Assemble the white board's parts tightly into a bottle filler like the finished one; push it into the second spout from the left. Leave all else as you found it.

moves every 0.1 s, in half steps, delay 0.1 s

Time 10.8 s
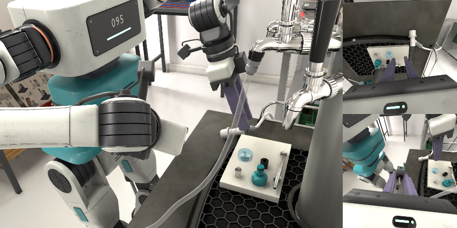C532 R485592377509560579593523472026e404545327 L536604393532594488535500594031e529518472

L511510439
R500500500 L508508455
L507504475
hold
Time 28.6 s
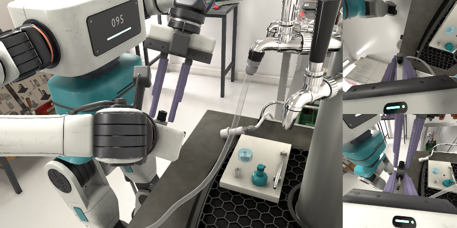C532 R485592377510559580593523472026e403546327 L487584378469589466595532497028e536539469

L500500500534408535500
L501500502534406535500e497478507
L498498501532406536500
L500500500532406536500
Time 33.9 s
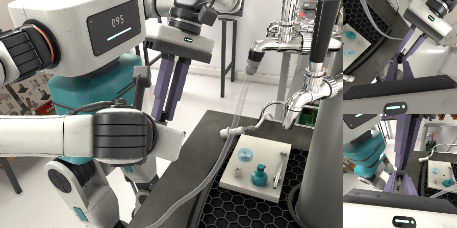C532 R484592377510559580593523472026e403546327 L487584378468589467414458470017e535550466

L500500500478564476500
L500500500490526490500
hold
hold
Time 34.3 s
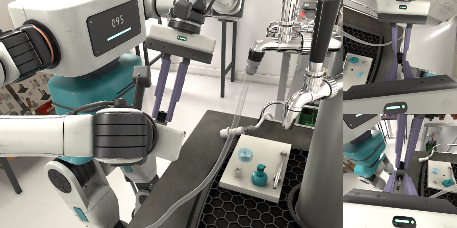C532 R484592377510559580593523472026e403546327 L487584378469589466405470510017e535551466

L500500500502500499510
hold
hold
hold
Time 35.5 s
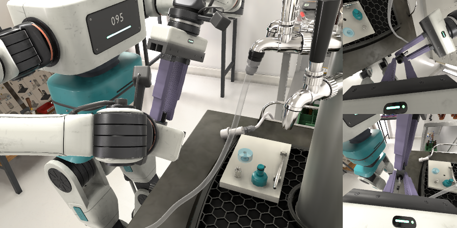C532 R485592377510559580593523472026e403545327 L487584378469589466451455426027e536549466

L500498500535402536500
L498498501535404536500
L500500500535404536500
L502500499535402536500e501484504
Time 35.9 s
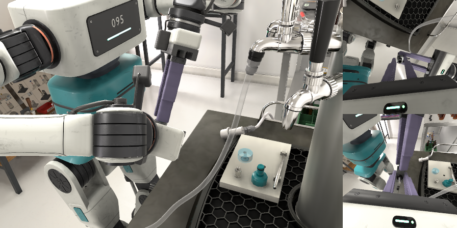C532 R484592377510559580593523472026e403546327 L487584378468589467527475407027e536546467

L500500500534402535500
L498500501534404535500
L498500501535404536500e500482507
L501500502535402536500
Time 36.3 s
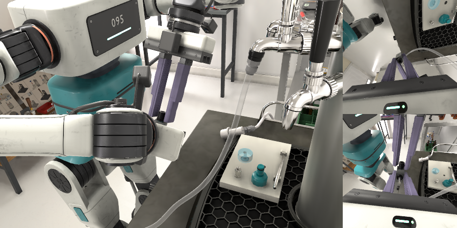C532 R484592377510559580593523472026e403546327 L487584378469589467586511450027e536543468

L502500499535402536500
L500500500535402536500
L500500500534402535500e499478506
L500500500532404536500
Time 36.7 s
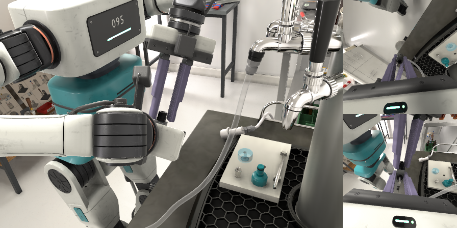C532 R485592377510559580593523472026e403546327 L487584378469589467588540526027e536539469

L500500500533404538500
L500500500535402536500e495478503
L500498500535402536500
L498498501533404538500e496472508
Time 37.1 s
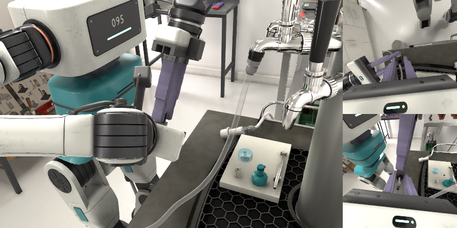C532 R485592377510559580593523472026e403546327 L487584378469589467531542585027e535535470

L501500502533404538500
L500500500534402535500
L500500500534402535500
L498500501535404536500e489470505
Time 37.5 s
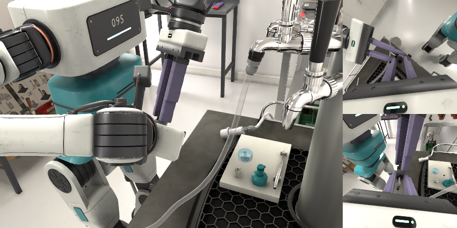C532 R485592377510559580593523472026e403546327 L487584378469589467455517587027e534529471

L500500500535404536500
L500500500523432526500
L500500500510472510500
hold
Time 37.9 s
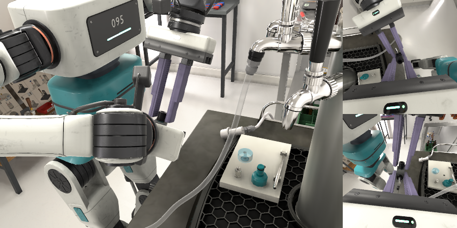C532 R484592377510559580593523472026e403546327 L487584378468589467413487548027e532523472

hold
L500500500499502498473
hold
L500500500
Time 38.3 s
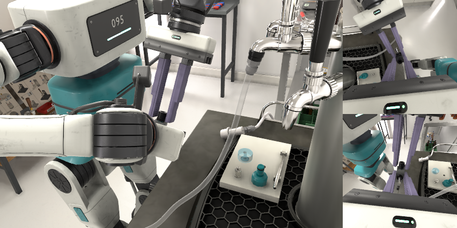C532 R484592377510559580593523472026e403546327 L487584378469589467413487548026e532523472

hold
hold
L500500500490528490500
L500500500476570476500
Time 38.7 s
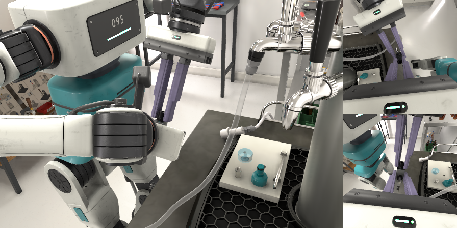C532 R484592377510559580593523472026e403546327 L487584378469589467415489551017e532523472

L500500500467592467500e510526498
L500500500466596465500
L498500501466596465500
L498500501466598465500e508524497
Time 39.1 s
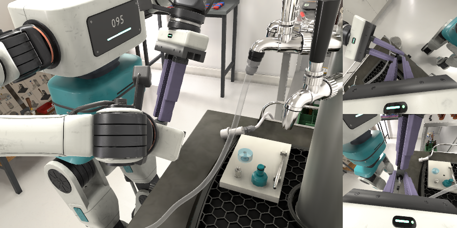C532 R484592377510559580593523472026e403546327 L487584378469589467467523592017e534528471

L500500500466598465500
L498500501468598464500
L498502501468596464500
L500502500466596465500e503520493
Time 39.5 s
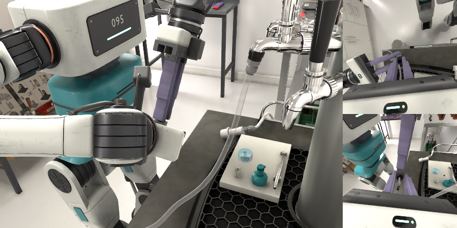C532 R484592377510559580593523472026e403546327 L487584378469589466544545578017e535534470

L500500500468598464500
L498500501467598462500
L498500501467598462500
L500500500468598464500e499514496
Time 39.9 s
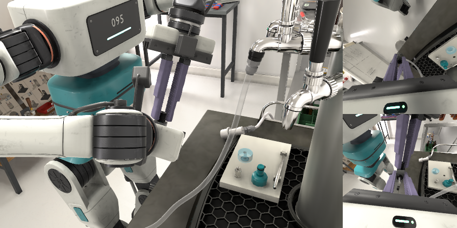C532 R484592377510559580593523472026e403546327 L487584378469589466592537513017e536539469

L500500500468596464500
L500500500465596464500
L498500501465598464500
L500500500467598462500e497510492
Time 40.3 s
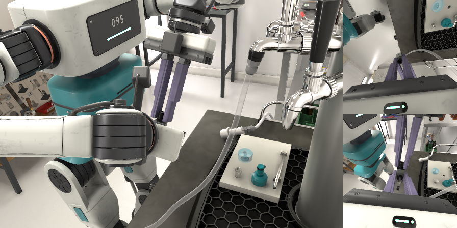C532 R484592377510559580593523472026e403546327 L487584378468589466580505440017e536543468

L500500500467596462500
L500500500467596462500
L500502500467598462500e499508498
L500500500466598465500
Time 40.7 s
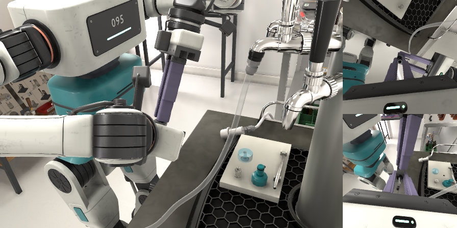C532 R484592377510559580593522472026e403546327 L487584378469589467515470406017e536547467

L500500500466596465500
L498500501467596462500
L498500501464598462500e498504494
R498498501501496502500 L502500499464600462500
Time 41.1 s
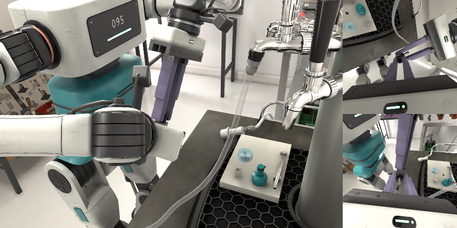C532 R485592377511559580593522471026e403546327 L486584378469589467442455433018e535549466

R500500503 L502500499467590467500
L500502500473578472500
L498500501478562476500
L498500501483546483500
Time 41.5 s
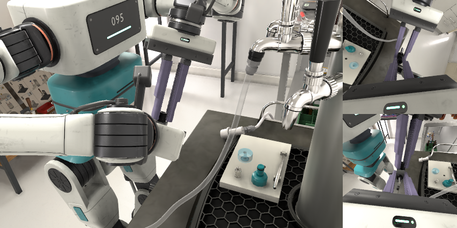C532 R485592377510559580593523472026e403545327 L487584378469589467407464493017e535551465

L500500500490530490500
hold
L499500498
hold
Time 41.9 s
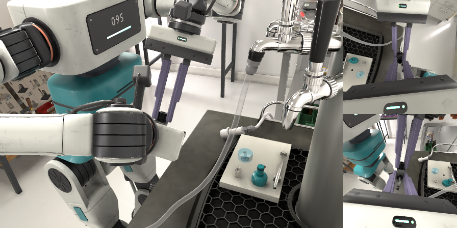C532 R485592377510559580593523472026e403545327 L487584378468589467405470510017e535552465

hold
L499500498499502498529
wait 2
L500500500
L501500502
